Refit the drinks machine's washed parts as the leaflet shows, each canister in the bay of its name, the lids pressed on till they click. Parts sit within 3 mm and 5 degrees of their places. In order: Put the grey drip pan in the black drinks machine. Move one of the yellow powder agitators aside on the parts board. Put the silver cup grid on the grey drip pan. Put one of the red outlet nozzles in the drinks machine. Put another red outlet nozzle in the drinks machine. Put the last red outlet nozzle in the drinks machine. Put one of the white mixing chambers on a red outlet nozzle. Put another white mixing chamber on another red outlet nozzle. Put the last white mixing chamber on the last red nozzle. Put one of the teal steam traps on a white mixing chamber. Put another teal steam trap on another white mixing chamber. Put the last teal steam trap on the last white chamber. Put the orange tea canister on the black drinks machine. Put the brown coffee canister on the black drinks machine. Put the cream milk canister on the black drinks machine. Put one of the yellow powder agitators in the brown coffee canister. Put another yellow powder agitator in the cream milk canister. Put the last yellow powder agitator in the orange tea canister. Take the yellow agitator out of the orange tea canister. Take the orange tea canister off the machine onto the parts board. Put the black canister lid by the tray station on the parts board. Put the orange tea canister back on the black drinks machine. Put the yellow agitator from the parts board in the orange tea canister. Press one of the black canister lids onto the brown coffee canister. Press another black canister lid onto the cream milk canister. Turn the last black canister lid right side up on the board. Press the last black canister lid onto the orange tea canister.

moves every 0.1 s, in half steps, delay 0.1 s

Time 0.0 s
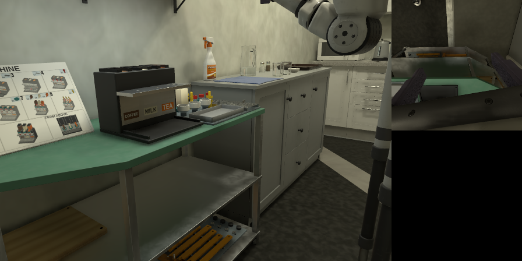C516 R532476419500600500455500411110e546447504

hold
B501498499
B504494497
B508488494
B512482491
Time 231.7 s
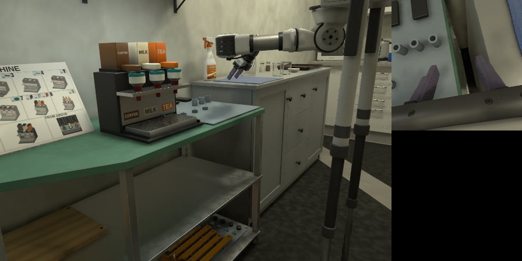C516 R549540648449576539561500579063e535499547

B434500500
B434500499
B437500499
B444500500
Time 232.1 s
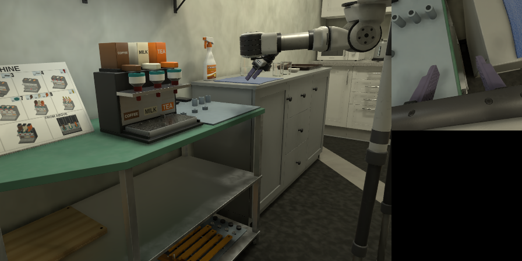C516 R571540631449576540562500579063e557499530

B453500500
B463500500
B475500500
B488500500
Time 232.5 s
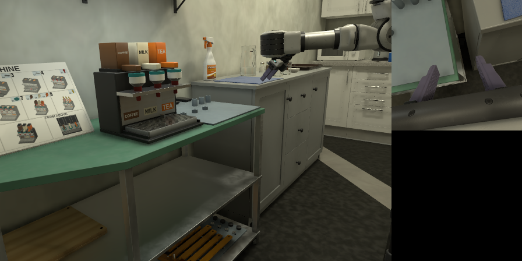C516 R583540621449576540562500579063e568499521

hold
hold
hold
hold
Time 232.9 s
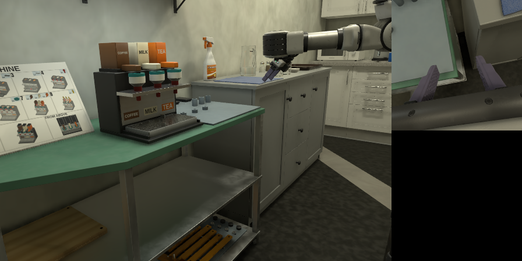C516 R584540620449576539562500579063e570499519

hold
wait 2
R499502498
R500508496498504497500
R497518490496508493500
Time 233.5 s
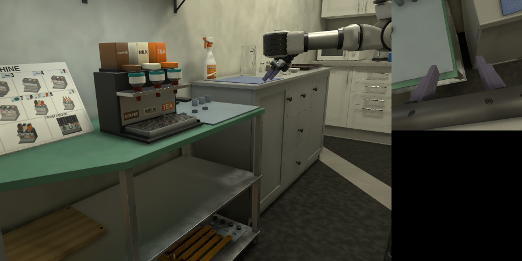C516 R584540620449576540562500579063e570499518

R496528484494512490500e494502469
R496536477494516485500e493502456
R499542469495520482500e494504444
R500546463496522477500e494510428
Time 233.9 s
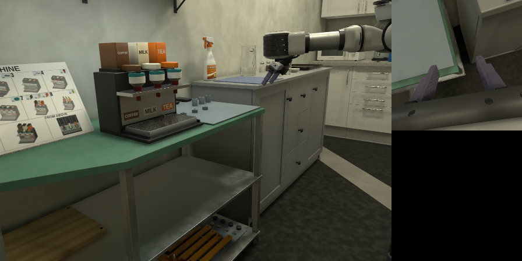C516 R583546616460582541569498572063e568500509

R504552459500524472500e497514417
R507546455506526469500e502512409
R512540452510526469500e507518402
R514530451518524467500e515520395
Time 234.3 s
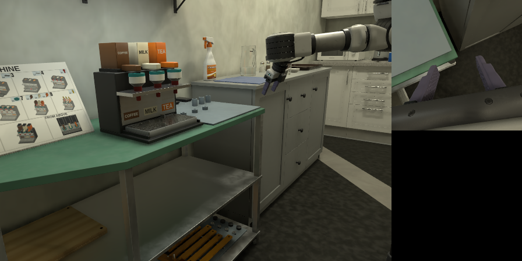C516 R584557607484587547579483559063e569503491

R512520452525520467500e522518387
R508506452534514470500e531518384
R500490454543508474500e542520383
R487476457550500479500e552522384
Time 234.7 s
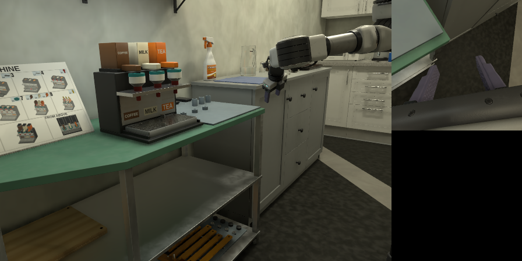C516 R586560597509576564579455542063e575507467

R468464456553490484500e559520389
R450454452554480490500e567518394
R434448443555470497500e577524400
R419448433552460503500e582524406
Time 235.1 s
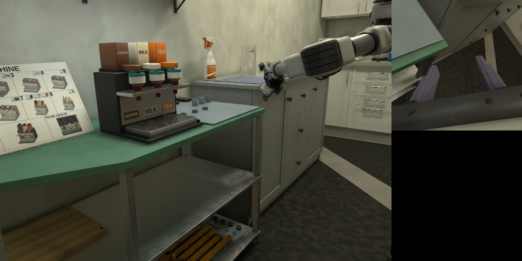C516 R579553586508546589571435527063e588511444

R408452421545452507500e586522415
R404458410540448510500e585520427
R403466396532444512500e586518436
R410478388525442511500e583516447
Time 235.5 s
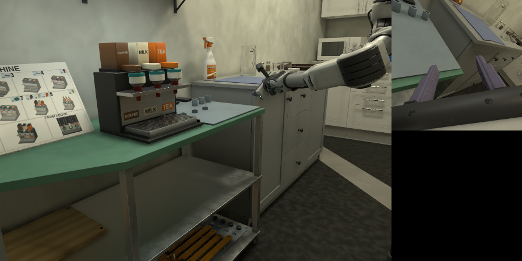C516 R560543568474515595566431529063e606515428

R417490384518442511500e578514454
R430496388512448509500e570514465
R443500394507452508500e562512472
R457504407503458505500e552508478
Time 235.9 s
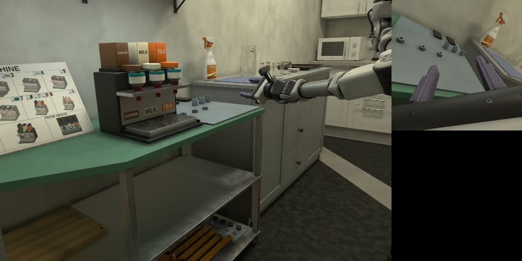C516 R544541544438502578556431546063e622518420

R468506422501466502500e541506484
R478508441498476501500e531504490
R488506463498484501500e519504494
R495502482e509504500
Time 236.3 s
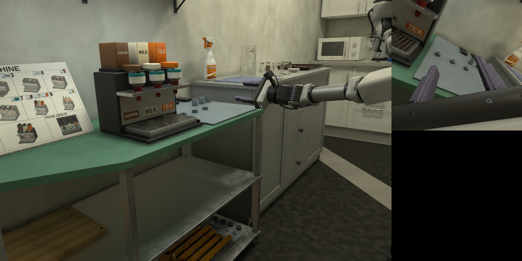C516 R538542530423500564547432556063e628519418

Re502500499
hold
hold
hold
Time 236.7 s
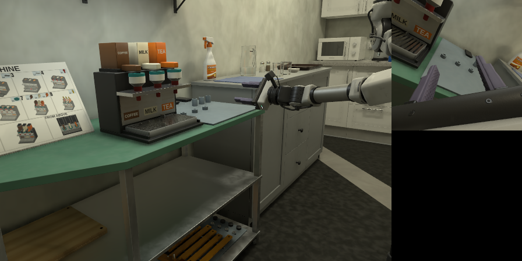C516 R538542527421500561545432558063e629519417

hold
hold
R501500502
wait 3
R500502500
R500508500
R500514500e498514501
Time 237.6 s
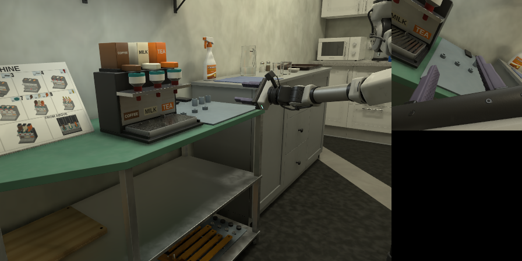C516 R538543528421500561545432558063e629520418

R500522500e497520499
R500528500e497526499
R500532500e498532501
R500538500e500540500
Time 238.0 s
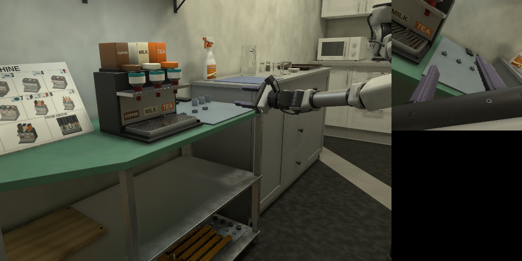C516 R538548528421500561545432558063e629525417

R500544500e500546500
R500550500e501552502
R500556500e502556503
R500556500e502556503
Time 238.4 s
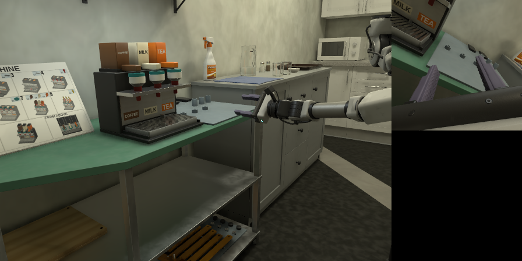C516 R538558528421500561545432558063e629536418

R500552500e501552502
R500550500e500550500
R500546500e498546501
R500548500e500548500
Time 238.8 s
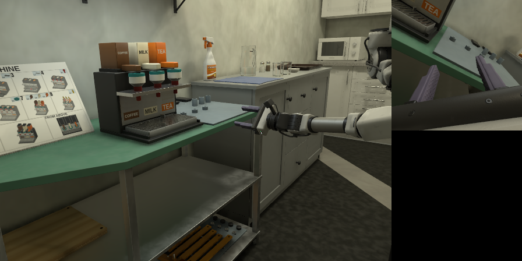C516 R538569528421500561545432558063e629547418

R500546500e498548501
R500548500e500546500
R500544500e498542501
R500540500e498540501
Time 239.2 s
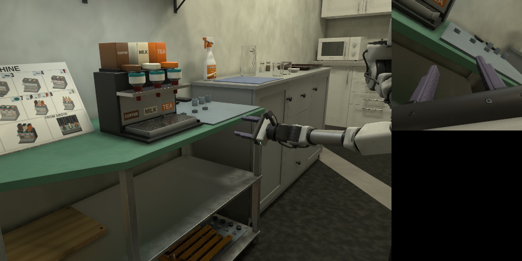C516 R538579528421500561545432558063e629556418

R500540500e498540501
R500544500e500544500
R500544500e500544500
R500542500e500544500
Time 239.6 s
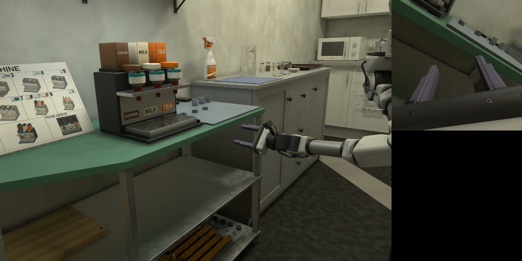C516 R538588528421500561545432558063e629565418

R500544500e500544500
R500544500e500544500
R500546500e500546500
R500544500e500544500
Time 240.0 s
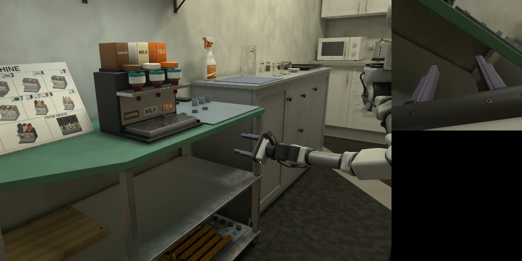C516 R538596528421500561545432558063e629572418

R500542500e500542500
R500540500e498540501
R500544500e500544500
R500546500e500546500
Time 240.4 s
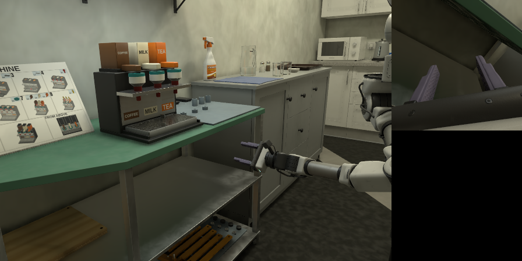C516 R538606528421500561545432558063e629584418

R500546500e500546500
R500544500e500544500
R500544500e500544500
R500544500e500544500
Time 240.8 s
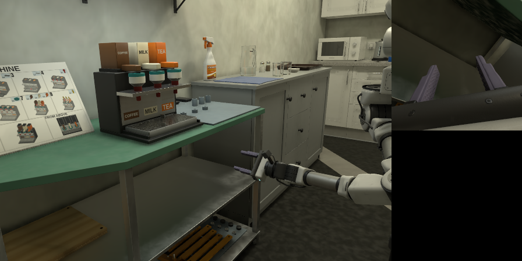C516 R538615528421500561545432558063e629593418

R500542500e498542501
R500542500e500542500
R500542500e498542501
R500544500e500544500
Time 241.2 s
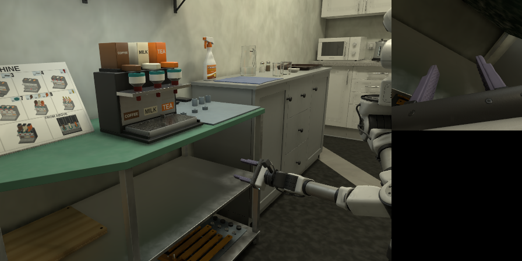C516 R538623528421500561545432558063e629600418

R500544500e500544500
R500544500e500544500
R500544500e500544500
R500542500e498542501
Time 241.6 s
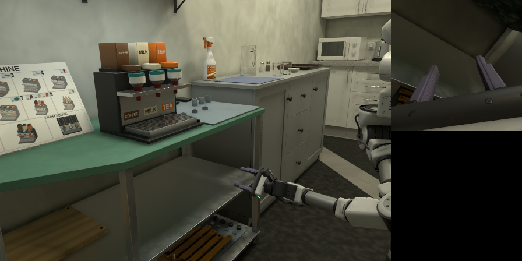C516 R538633528421500561545432558063e629611418

R500538500e497536499
R500532500e496530497
R500524500e496524497
R500516500e497518502
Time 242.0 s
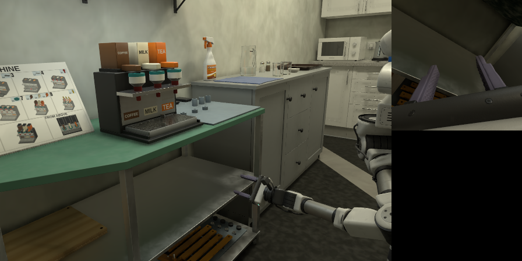C516 R538640528421500561545432558063e629617418

R500510500e500510500
Re501506502
hold
hold
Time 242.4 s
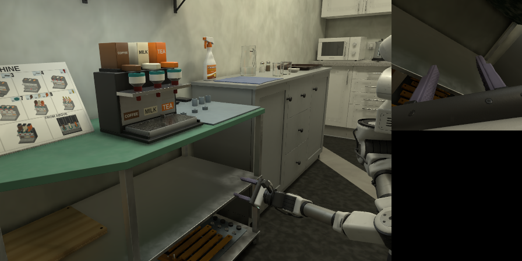C516 R538642528421500561545432558063e629619418

hold
R500504500
R500514500e500514500
R500530500e500530500
R500546500e500544500
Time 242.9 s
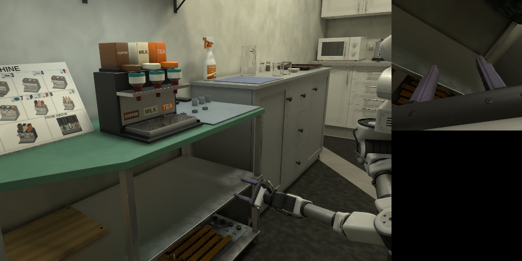C516 R538645528421500561545432558063e629622418

R500550500e501552502
R500552500e501552502
R500542500e500542500
R500526500e497526499
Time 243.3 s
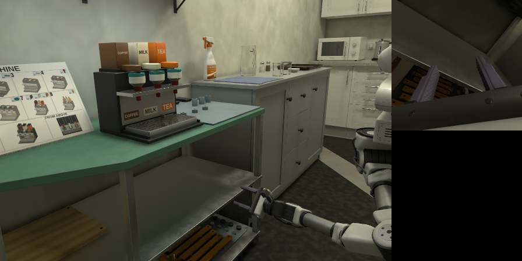C516 R538654528421500561545432558063e629631418

Re497510499
hold
hold
hold
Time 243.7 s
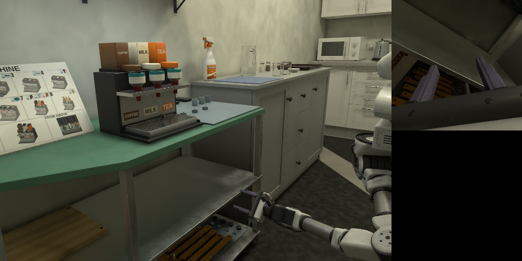C516 R538657528421500561545432558063e629634418

hold
R512518516494500506540
R524536535485500511540
R533548550478500514540
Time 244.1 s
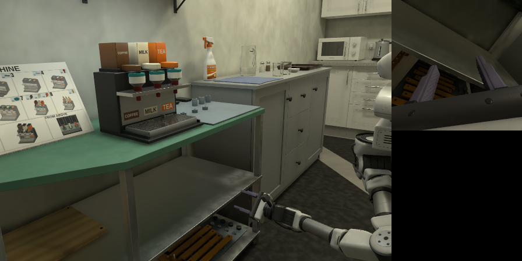C516 R540660531421500561547437561063e626635419

R538552556475500516540
R539556558473500517540
R539558558473500517534
R539558558473500517500
